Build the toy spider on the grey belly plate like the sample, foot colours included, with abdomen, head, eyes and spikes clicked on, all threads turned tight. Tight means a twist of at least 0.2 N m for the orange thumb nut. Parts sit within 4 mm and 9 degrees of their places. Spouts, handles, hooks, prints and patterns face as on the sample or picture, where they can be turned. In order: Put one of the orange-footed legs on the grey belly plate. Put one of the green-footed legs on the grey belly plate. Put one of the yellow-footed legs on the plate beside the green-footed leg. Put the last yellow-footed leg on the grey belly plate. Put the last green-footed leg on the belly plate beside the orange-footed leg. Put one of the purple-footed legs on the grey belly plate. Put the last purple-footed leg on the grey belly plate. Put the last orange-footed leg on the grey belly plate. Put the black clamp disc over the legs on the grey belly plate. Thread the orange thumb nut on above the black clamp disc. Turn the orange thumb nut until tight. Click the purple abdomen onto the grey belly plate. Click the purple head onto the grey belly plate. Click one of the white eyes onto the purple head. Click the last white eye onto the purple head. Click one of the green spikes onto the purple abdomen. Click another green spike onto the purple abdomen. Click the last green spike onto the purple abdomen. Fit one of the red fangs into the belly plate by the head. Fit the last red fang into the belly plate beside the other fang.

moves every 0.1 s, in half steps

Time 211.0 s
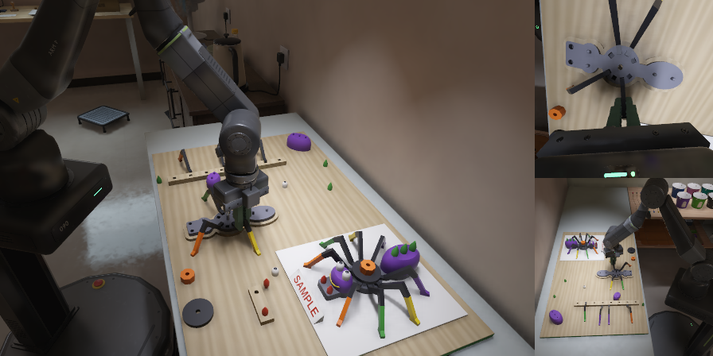C535 R489634391500600500579500561013e441498408

hold
hold
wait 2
R498482500
R498462500
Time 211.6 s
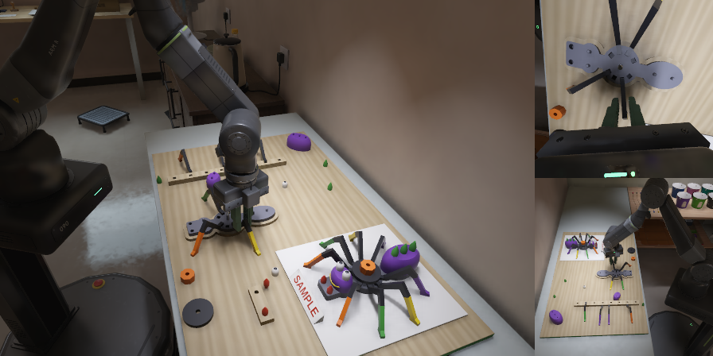C535 R489633391500600500579500561017e440497408

R498448500
R498446502
R499464512500502500500
R502486530
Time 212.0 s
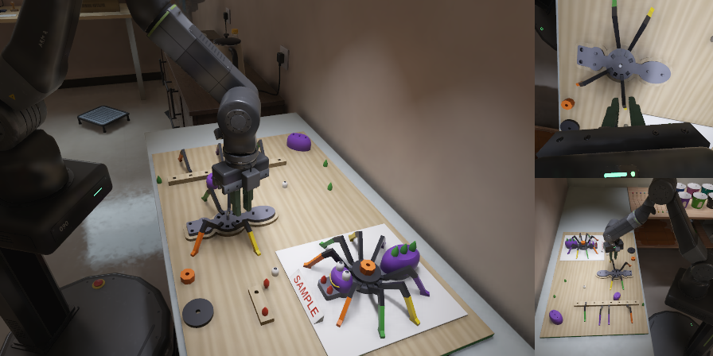C535 R489623392500600500579500561017e434492409

R505498558500506500500
R509498584500510500504
R508498602500510500500
R508498608500510500500
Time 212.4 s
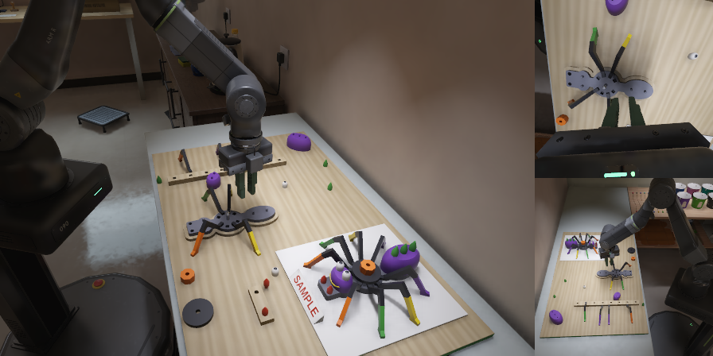C535 R490623409500600500583500556017e433492418

R510498608502510500500
R510500606502510500500
R510500608500512500500
R510498608500512498500
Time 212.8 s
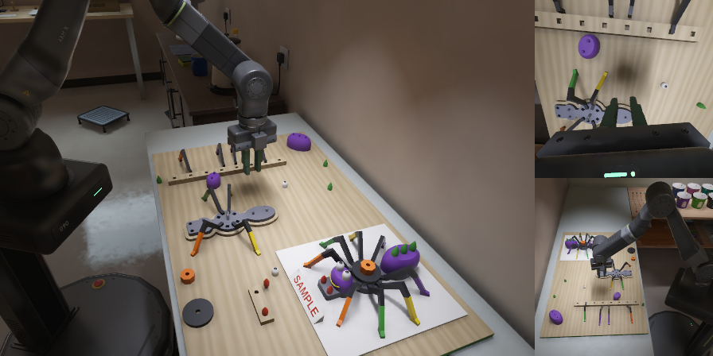C535 R493623434499600499587501549021e433494431

R510498608502510498500
R508500606502510500500
R508498606502510500500
R508498606502510500500
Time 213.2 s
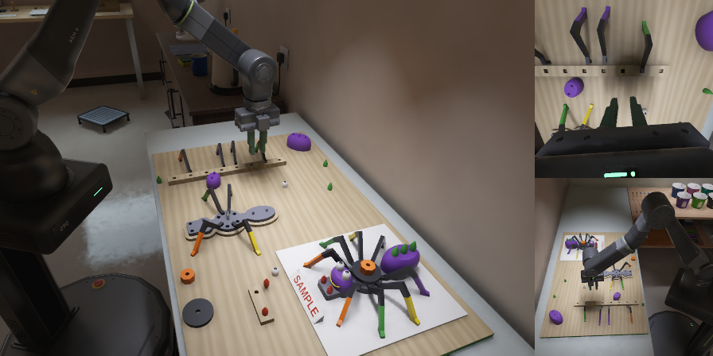C535 R496623458500600500591500541021e432498444

R508498602500510500500
R509498592500510500500
R506498566502508500500
R502498538
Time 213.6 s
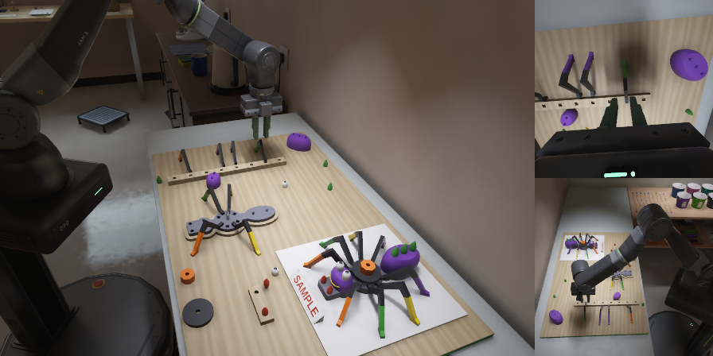C535 R498623478500600500594500535021e432503454

R501498516
hold
R498498500
hold
R496500498
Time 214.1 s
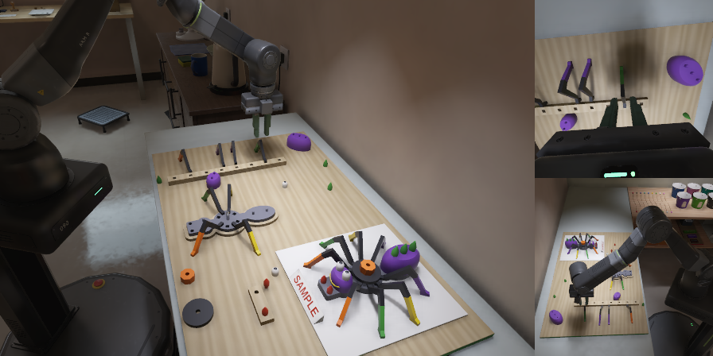C535 R498623480500600500594500534021e432504455

R496510498
R496520500
R496534500
R498542500
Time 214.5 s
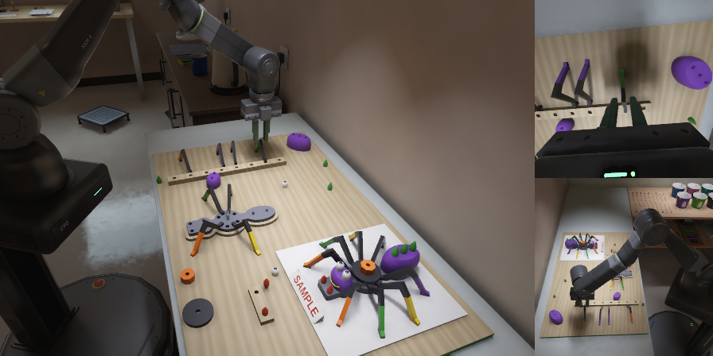C535 R497629481500600500594500535021e434506456

R498538500
R498528498
R498512498
hold
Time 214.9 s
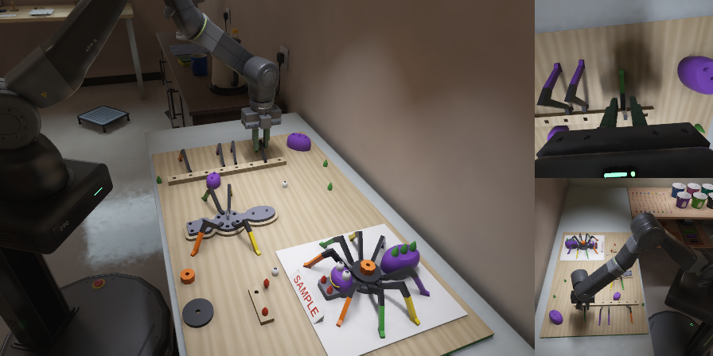C535 R498634481500600500594500535021e436510458

hold
R498498498500502500479
hold
hold
hold
